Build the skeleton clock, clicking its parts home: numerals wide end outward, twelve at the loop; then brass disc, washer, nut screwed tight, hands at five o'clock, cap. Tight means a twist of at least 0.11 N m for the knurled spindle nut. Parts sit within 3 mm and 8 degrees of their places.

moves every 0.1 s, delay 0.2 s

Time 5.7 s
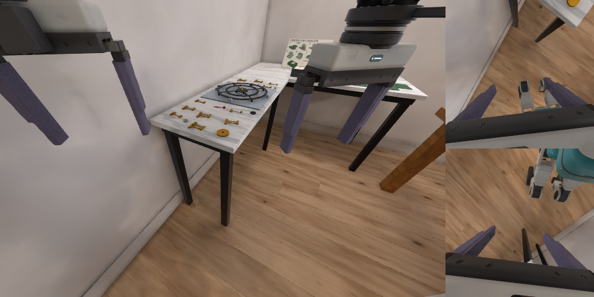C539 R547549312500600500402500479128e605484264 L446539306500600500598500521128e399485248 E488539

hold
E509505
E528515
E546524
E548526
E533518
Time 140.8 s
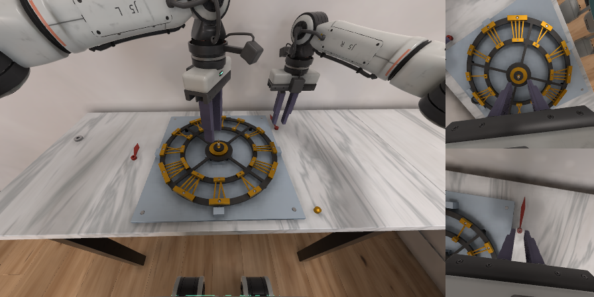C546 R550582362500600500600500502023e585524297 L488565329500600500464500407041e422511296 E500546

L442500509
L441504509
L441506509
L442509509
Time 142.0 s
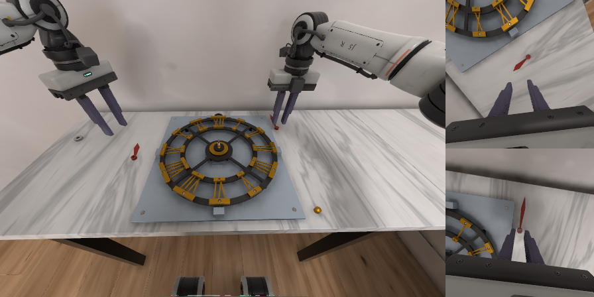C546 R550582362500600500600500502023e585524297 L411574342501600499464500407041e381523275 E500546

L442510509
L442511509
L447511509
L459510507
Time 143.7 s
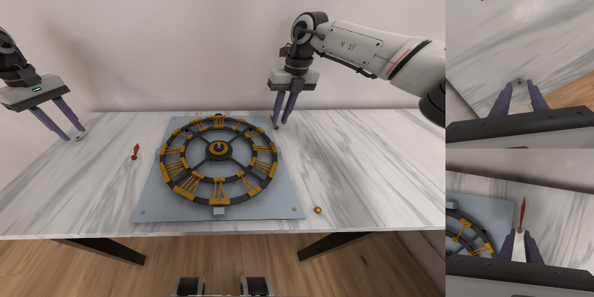C546 R550582362500600500600500502023e585524297 L371586348500600500464500407041e378528274 E500546

hold
hold
hold
L500499500500500500470
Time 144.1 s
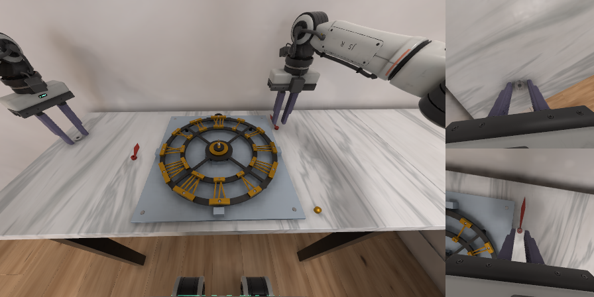C546 R550582362500600500600500502023e585524297 L372588348500600500464500407041e378529274 E500546

hold
hold
hold
hold
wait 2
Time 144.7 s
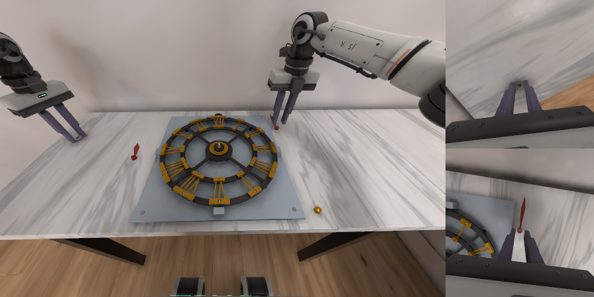C546 R550582362500600500600500502023e585524297 L372588348500600500464500407023e378529274 E500546

hold
L500495500
L503487500
L515471498500498500500
L528457495500497500500
L543452493500497500500
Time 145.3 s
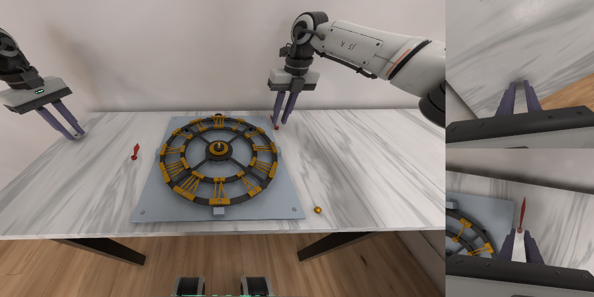C546 R550582362500600500600500502023e585524297 L375582347500600500465500406023e379526273 E500546

L556458491500496500500
L561474490499495500500e507486503
L562489490499495499500e508490506
L562498490499495499500
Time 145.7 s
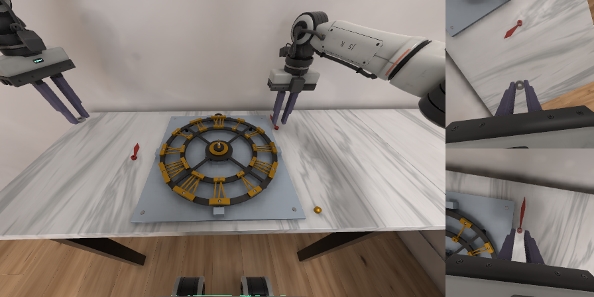C546 R550582362500600500600500502023e585524297 L394565345499600501470501405023e380521273 E500546

L562500490499495499500
L563501490499495499500
L563501490500495499500
L562501490500495499500
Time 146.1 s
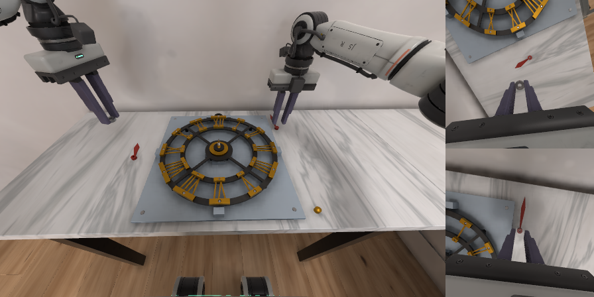C546 R550582362500600500600500502023e585524297 L425564339499600500478500402023e386517279 E500546

L562500490500495499500
L562500491500495499500e530489518
L563500491500496499500
L562500490500496499500
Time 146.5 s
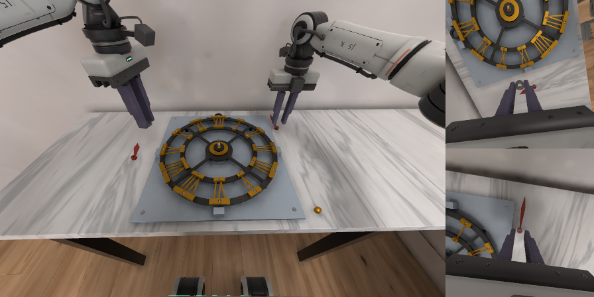C546 R550582362500600500600500502023e585524297 L452564335500600500486500401023e397513287 E500546

L561501490500495499500
L561504490500495500500
L559507491500495500500
L547509493500496499500
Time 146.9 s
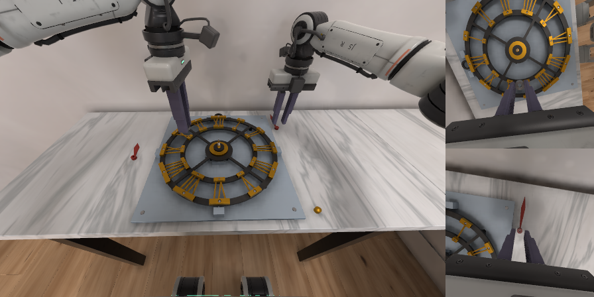C546 R550582362500600500600500502023e585524297 L480565330499600500493500400023e416510294 E500546

L534509495500498499500
L518507497500499499500
L506504499
hold
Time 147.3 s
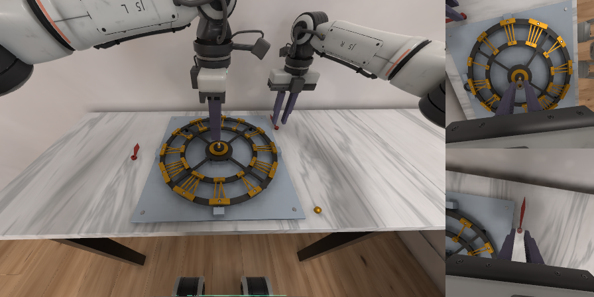C546 R550582362500600500600500502023e585524297 L496568328499600500497500400023e428511297 E500546

hold
hold
L500501500
hold
L500503500
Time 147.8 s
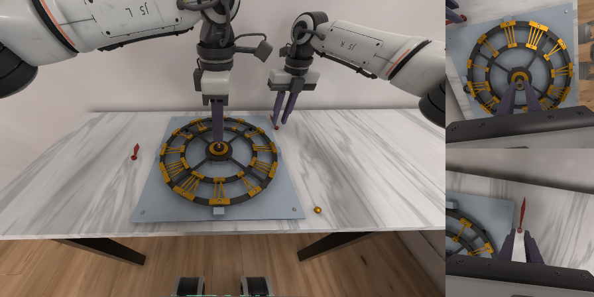C546 R550582362500600500600500502023e585524297 L496569328500600500497500400023e428511297 E500546

L500505500
L500511501
L500515501
L499517500
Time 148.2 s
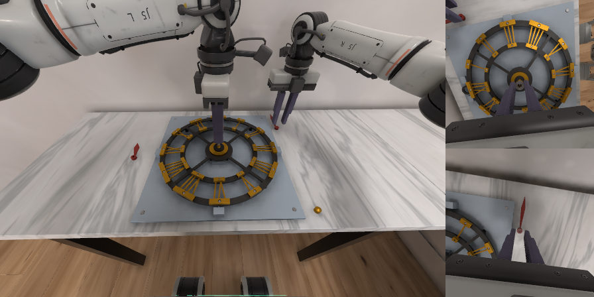C546 R550582362500600500600500502023e585524297 L496572328500600500497500400023e428512298 E500546

L500516499
L500509500
hold
hold
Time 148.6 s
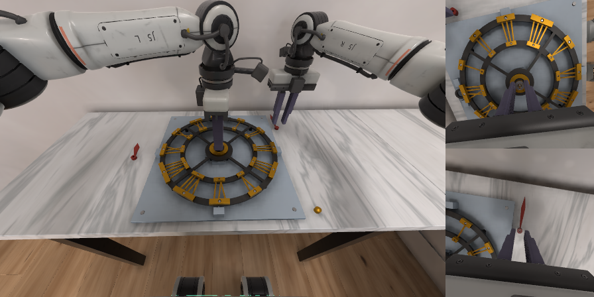C546 R550582362500600500600500502023e585524297 L496577328500600500497500400023e427515299 E500546

L500503500500524500500
L500503500500548500500
L500503500500556500500
L500503500500556500500
L500503500500557500500
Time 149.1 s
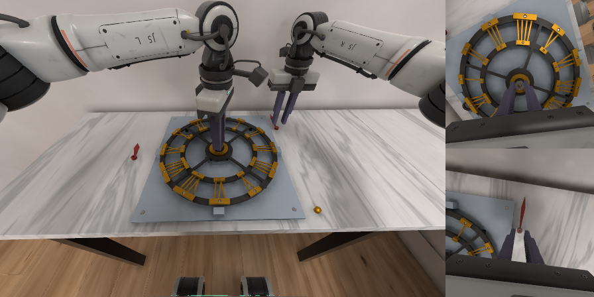C546 R550582362500600500600500502023e585524297 L496577328500600500453500412023e427517299 E500546

L500503500500557500500
L500503500500557500500
L500503500500557500500
L500503500500557500500
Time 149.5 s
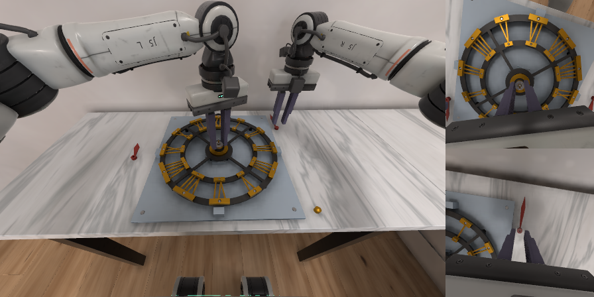C546 R550582362500600500600500502023e585524297 L496577328500600500403500478023e427520300 E500546

L500503500500557500500
L500503500500557500500
L500503500500557500500
L500503500500557500500
